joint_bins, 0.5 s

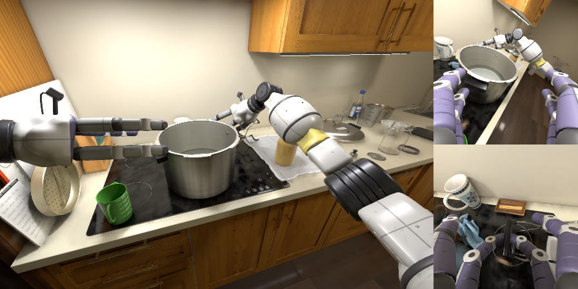R joints 83 -4 -42 35 -117 68 -100, 1084 89 1033, 43 57 -70, 66 -73 -19, 187, tips 29 -132 230, 29 81 235, -29 11 233, -29 -10 232. L joints 19 121 -8 144 1 2 -129, 562 285 1212, 68 -67 -29, -56 -73 39, 202, tips 29 117 235, 29 -117 234, -29 -117 234, -29 117 234. Torso joints 552. Camera 161 13 1443, 86 12 -49, 14 -99 0

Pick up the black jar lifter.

135 130 122 130 122 131 139 236 128 128 128 128 128 128 128 128 128 128 128 128 128 128 128 128 128 128 128 255 128 128 128 128 128 128 128 128 128 128 128 128 128
